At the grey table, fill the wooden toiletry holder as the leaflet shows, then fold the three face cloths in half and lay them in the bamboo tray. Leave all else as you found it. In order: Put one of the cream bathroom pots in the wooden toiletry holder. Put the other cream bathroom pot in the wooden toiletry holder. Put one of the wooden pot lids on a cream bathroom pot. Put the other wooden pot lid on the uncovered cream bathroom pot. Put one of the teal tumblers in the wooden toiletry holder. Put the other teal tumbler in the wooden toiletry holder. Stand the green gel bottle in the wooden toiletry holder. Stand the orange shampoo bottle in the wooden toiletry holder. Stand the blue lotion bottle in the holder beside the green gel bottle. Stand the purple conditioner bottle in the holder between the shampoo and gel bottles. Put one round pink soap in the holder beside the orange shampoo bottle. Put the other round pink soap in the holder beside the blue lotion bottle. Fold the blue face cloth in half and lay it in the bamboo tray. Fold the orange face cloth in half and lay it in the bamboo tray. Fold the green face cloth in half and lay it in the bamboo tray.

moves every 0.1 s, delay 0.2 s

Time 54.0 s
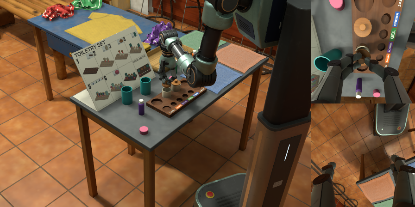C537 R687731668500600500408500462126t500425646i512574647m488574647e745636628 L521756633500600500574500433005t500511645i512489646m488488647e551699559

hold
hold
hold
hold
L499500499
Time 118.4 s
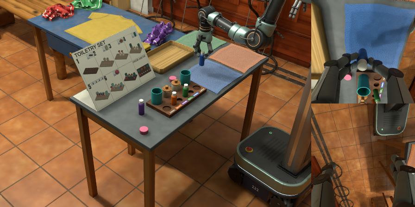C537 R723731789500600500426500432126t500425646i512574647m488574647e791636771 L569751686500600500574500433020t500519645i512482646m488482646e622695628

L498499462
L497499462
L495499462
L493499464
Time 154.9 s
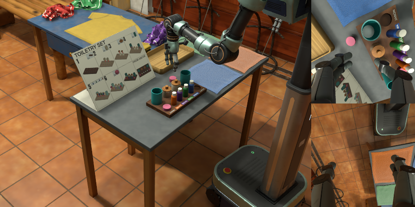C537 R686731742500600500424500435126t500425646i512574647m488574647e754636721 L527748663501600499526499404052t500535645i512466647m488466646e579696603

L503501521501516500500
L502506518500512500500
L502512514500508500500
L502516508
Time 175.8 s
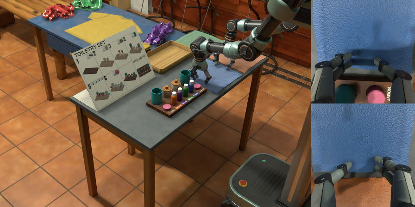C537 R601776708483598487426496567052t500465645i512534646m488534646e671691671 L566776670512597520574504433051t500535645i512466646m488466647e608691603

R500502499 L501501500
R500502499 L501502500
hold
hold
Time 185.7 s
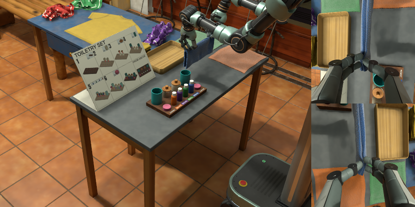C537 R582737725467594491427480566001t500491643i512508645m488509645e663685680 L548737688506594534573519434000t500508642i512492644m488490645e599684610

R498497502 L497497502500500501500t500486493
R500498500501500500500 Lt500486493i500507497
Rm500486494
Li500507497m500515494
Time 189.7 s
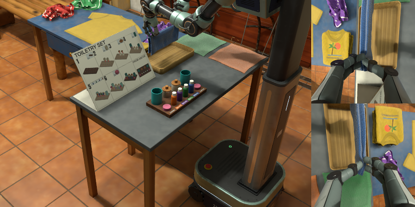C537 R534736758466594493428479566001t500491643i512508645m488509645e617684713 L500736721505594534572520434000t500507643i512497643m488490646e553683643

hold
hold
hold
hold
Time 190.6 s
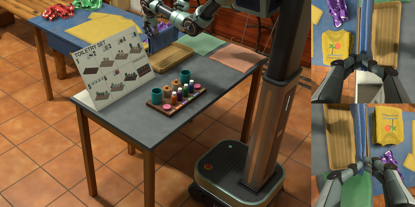C537 R534736759466594493428478566001t500491643i512508645m488509645e616683713 L500736722505594534572521434000t500507643i512497643m488490646e552683643

R496503503502500501500 L495503503501500503500
R496504503503500502500 L496503503501499502500
R495505504503501502500 L495504504502499503500
R494505504502501502500 L494505504502500503500
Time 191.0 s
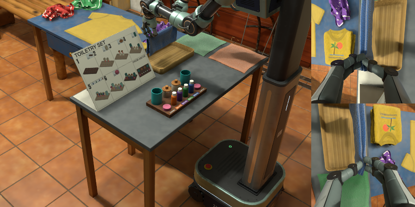C537 R531738760464593496428475565001t500491643i512508645m488509645e616683713 L498738723501593536572524434000t500507643i512497643m488490646e552682644

R494504505503500502500t500516492 L494505504502500503500
R494506505503500502500 L494505505502500503500i500507497
R494508504503500501500i500487494 L494507504501500503500
R495509503502500501500 L495509503501499503500
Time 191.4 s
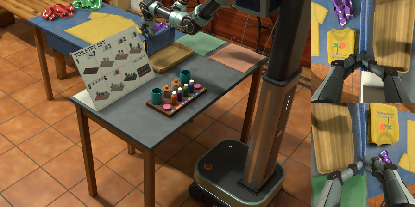C537 R528741763461592500429471564001t500491643i512508645m488509646e614681714 L495741726497592538571529436000t500506643i512497643m488490646e550681644

R498511501 L498511501
R501512500 L501513499
R505512497500500499500 L504513496499500500500
R507512494 L507512493499500499500
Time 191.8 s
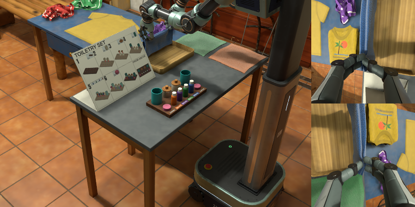C537 R526746764460592502430469564000t500491643i512508645m488509646e613680716 L493746727494592539570532436000t500506643i512498643m488490646e549680645

R509511492499500499500 L509510492499500499500
R510510491499500499500 L509509491499500499500
R510509491499500499500 L510509491498500498500
R511510490499500498500 L510510490
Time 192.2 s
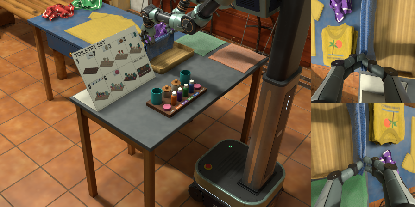C537 R529751762462592501429470564000t500491643i512508645m488509646e615682714 L495751725495592538571530436000t500506643i512498643m488490646e551682644

R510508491499500498500 L510509490499500499500
R510509491498500499500 L510509490499500499500
R510509491 L510509491499500499500
R511510491499500499500 L510510491499500499500
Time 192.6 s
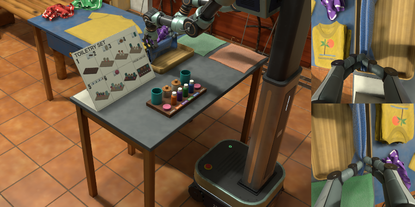C537 R533756758464593499428473565001t500491643i512508645m488509646e617684712 L500756721497593536571527435000t500506643i512498643m488490646e554685641

R510509492499500498500 L509509491499500499500
R510509492499500498500 L510509491498500498500
R510508491499500498500 L509508491
R510507491499500499500 L509507491499500499500
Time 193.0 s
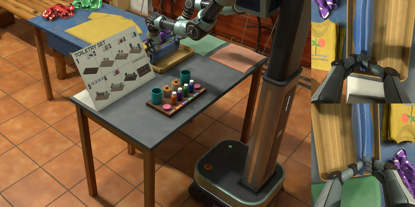C537 R537760754466594497428476565001t500491643i512508645m488509646e620687709 L504760717499594534572524435000t500506643i512498643m488490646e556687639

R510506491498500499500 L510507490498500498500
R510505491498500498500 L510505491
R510505492 L510505491498500498500
R510505492499500498500 L509505491
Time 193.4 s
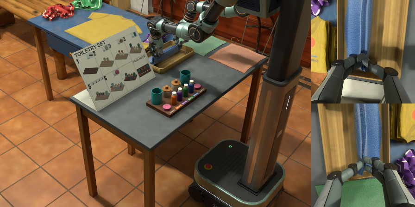C537 R541764751468594495428479566001t500491644i512508645m488509646e622689707 L507764714502595532573521434000t500506643i512498643m488490646e559688637

R509504492499500498500 L508503492499500499500
R508504492 L508503492499500499500
R508504493498501499500 L508503493499500498500
R507502494498500499500 L507503493499500498500
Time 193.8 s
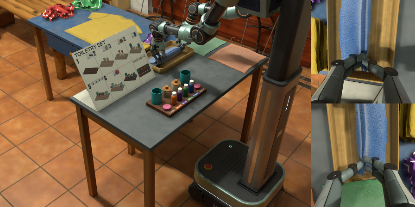C537 R545767747470595493427482566001t500491644i512508645m488509646e624690704 L512767710504595530573518434000t500506643i512498643m488490646e561690635

R507503494499500498500 L506503493498500499500i500507497
R506503495 L506503494
R506502495499500499500 L506502495499500499500
R505501496 L505501496t500485492
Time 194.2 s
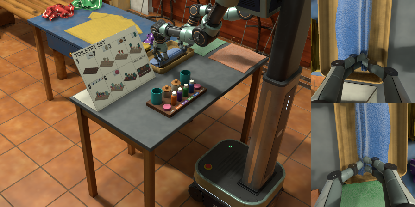C537 R548768745472596492427485567001t500491644i512508645m488509646e626691703 L514768708506596528573515434000t500506643i512498643m488490646e563691634

R503500498 L502500497
L501500498
Lm500517493
hold
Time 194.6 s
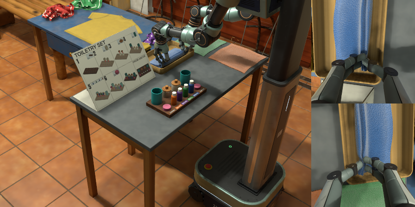C537 R549769743473596491427486567001t500491644i512508645m488509646e626691702 L515769706507596528574514434000t500506643i512499643m488490646e564691633

hold
Rt500514493i500490496m500488495 Lt500487493i500505497m500514494
Rt500503498i500499499m500498498 Lt500499498i500495500m500504497
Rt500491501i500510501m500509500 Lt500512502i500484503m500492500
Rt500487502i500514502m500513501 Lt500516502i500481503m500488500
R501499499t500485502i500514501m500513501 Lt500517503i500482503m500487501
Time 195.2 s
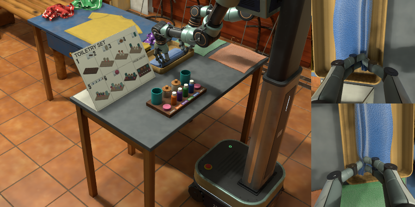C537 R549769743473596491427486567004t500489644i512510645m488511645e626691703 L515769706506596528573514434001t500509643i512494644m488489646e564691633

Rt500492501i500508501m500508501 Lt500509501i500491501m500493500
Ri500503500m500503500 Lt500503500m500497500
hold
Rt500501500 Lt500499500
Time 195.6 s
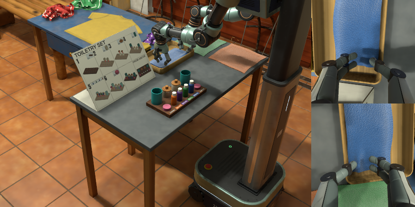C537 R549769743473596491427486567029t500477645i512522647m488522646e626692702 L515769706506596528573514434028t500523645i512478646m488478646e564691633

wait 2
R501494500 L500495499
R502490501499500500500 L500490498501501499500
R503486501 L499486497
R504483501499500501500t500495500i500504500m500504500 L499483496501500499500t500505500i500495500m500496500
R504482500498500501500t500488500i500512500m500512500 L500481496501500498500t500512500i500488500m500488500
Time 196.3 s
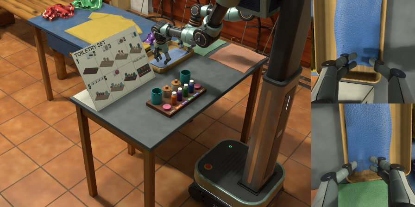C537 R549767744473596490427486567028t500477645i512522647m488522646e627692702 L515767706508596528573514433028t500523645i512478646m488478646e564692632

R504481499497500501500 L502481495501501497500
R505481497497500500500 L504481495500501497500
R506481496497499500500m500503500 L505481495500500497500m500497500
R506482495497499500500 L505483495500500497500
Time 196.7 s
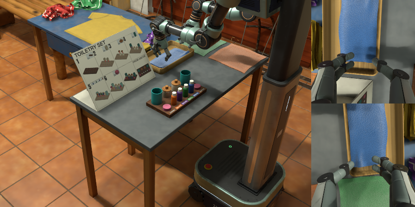C537 R551759744472595487427487567048t500467646i512532647m488532646e629693701 L515759704511595529573513433048t500533645i512468646m488468646e565693630

R506483496497500500500 L505484495500500497500
R505486497498500500500 L504486496
R503490497498500500500 L503489497500500498500
R502494497 L502494498
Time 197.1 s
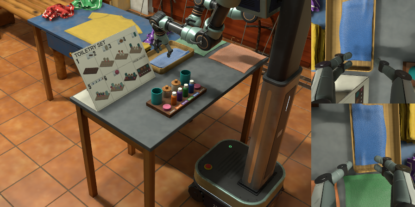C537 R553752742472594483427490567052t500465645i512534647m488534646e631694701 L517752703515594529574510433052t500535645i512466646m488466646e566693629

hold
hold
L501499499
hold
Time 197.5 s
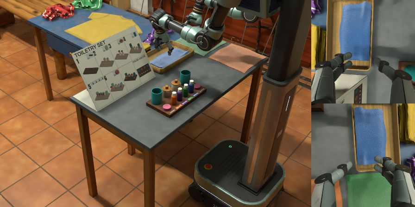C537 R554750741472594482427491567052t500465645i512534647m488534646e631694701 L518750702516594529574508433052t500535645i512466646m488466646e566693629

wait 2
B499498500
B495492500
B488484500
B482475500
B477467500
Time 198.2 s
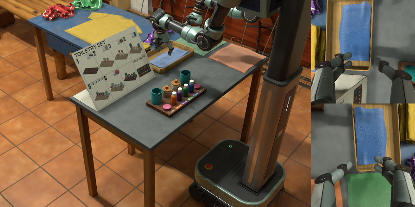C537 R555750742472594482427491567052t500465645i512534647m488534646e635694701 L519750702516594529574508433052t500535645i512466646m488466646e570694630

B472460500
B468456500
B465451499
B462447499
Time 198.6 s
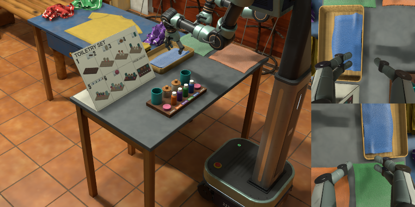C537 R577750747472594482427491567052t500465645i512534647m488534646e655694706 L542750707516594529574508433052t500535645i512466646m488466646e589694634

B462446500
B461446500
B461446500
B463448499
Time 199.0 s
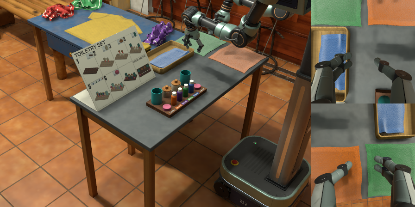C537 R602750752472594482427491567052t500465645i512534647m488534646e683694712 L566750713516594529574508433052t500535645i512466646m488466646e617694640

B466452500
B469456500
B473461500
B478469499
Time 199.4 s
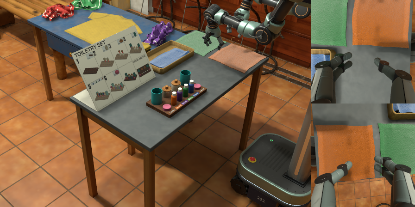C537 R629750758472594481427491567052t500465645i512534647m488534646e708694718 L593750719516594529574508433052t500535645i512466646m488466646e643693646

B483476500
B489485500
hold
hold
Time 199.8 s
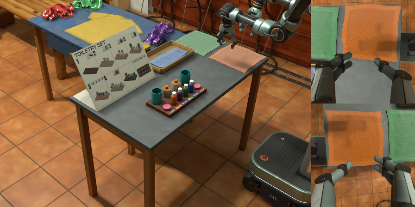C537 R644750762471594481427491568052t500465645i512534647m488534646e722694721 L609750722516594529574509433052t500535645i512466646m488466646e656693649

hold
hold
hold
hold
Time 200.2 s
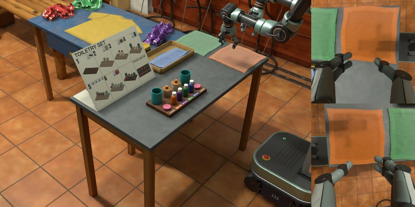C537 R643750761472594482427491568052t500465645i512534647m488534646e721694720 L608750722516594529574508433052t500535645i512466646m488466646e656693649

R502503499 L502503500499500501500
R499509499500500499500 L500509500
R498514499501500497500 L499514501498500500500
R499515499501500497500 L499516501497500501500
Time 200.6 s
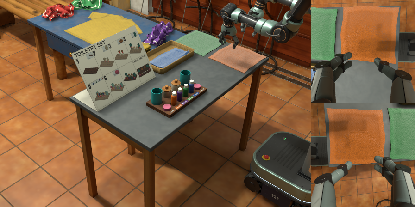C537 R645752761472594482427492568052t500465645i512534647m488534646e721693721 L609752722516595528573508433052t500535645i512466646m488466646e656693649

R500517498501500497500 L500517501497499501500
R500519498502500497500 L502519501497499501500
R500520498502500497500 L502519500497500501500
R500520499501500497500 L501519500497500502500
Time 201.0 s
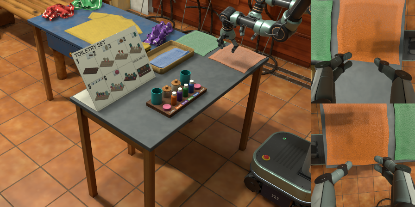C537 R644759761477596483426494567052t500465645i512534647m488534646e719692721 L608759723515596525574506433052t500535645i512466646m488466646e655692652

R499519499501500498500 L500519501
R499517499502500499500 L501517501498500501500
R500514499502500499500 L501513500498500501500
R501510499 L501510500
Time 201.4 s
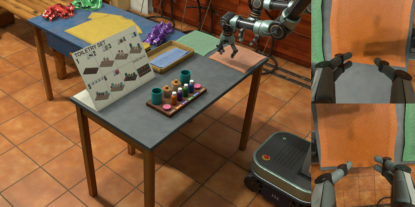C537 R644768761480597485426496567052t500465645i512534647m488534646e717691723 L608768723513597521574504433052t500535645i512466646m488466646e653691654

R501505499501500500500 L501505499500500501500
hold
L501499499
hold
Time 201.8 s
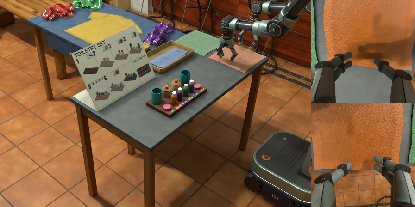C537 R644772761481597486426495567052t500465645i512534647m488534646e716691723 L608771723512597519574504433052t500535645i512466646m488466646e652690655

hold
L501499499
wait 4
R500499499
hold
hold
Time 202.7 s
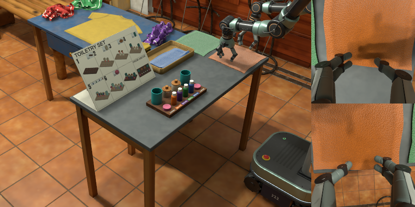C537 R643772761481597486426495567052t500465645i512534647m488534646e716691723 L609772723512597520574504433052t500535645i512466646m488466646e652690655

hold
R500502500 L501502499
R500505500 L501505499
R501506499 L500506500
R501505499 L500506500
R501504500 L500504499
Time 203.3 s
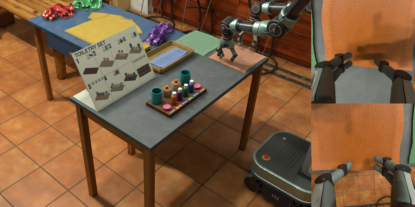C537 R643773761481597486426495567052t500465645i512534647m488534646e715690724 L609773723512597520574504433052t500535645i512466646m488466646e651690655

R501503500 L501503499
R501501499
hold
hold
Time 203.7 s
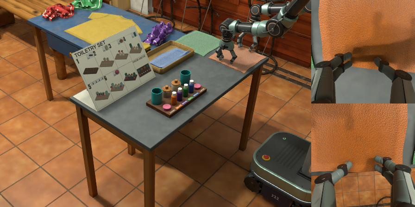C537 R643776761481597486426495567052t500465645i512534647m488534646e715690725 L609776723512597519574504433052t500535645i512466646m488466646e651690656

L501500499
R500500499 L501501500
R500501499 L501501500
R500502499 L501501500
R500502499 L501502500
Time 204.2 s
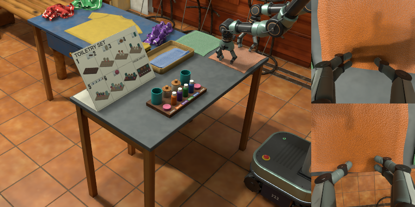C537 R643776761481597486426495567052t500465645i512534647m488534646e714690725 L609776723512597519574504433052t500535645i512466646m488466646e650689656

L501502500
R501501499 L501502500
R500502499
Rt500499500 L501501500
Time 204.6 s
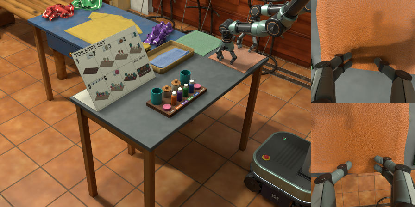C537 R643777761481597487426495567051t500465645i512534647m488534646e714689725 L609777723512597520574505433052t500535645i512466646m488467646e650689657

Lm500499501
Rm500501501
hold
Lm500498501
hold
Rm500502501 Lt500499501
Rt500502500i500498500m500498500 Lt500498500i500502500m500502500
Rt500507499i500494499m500494499 Lt500492499i500506499m500506499
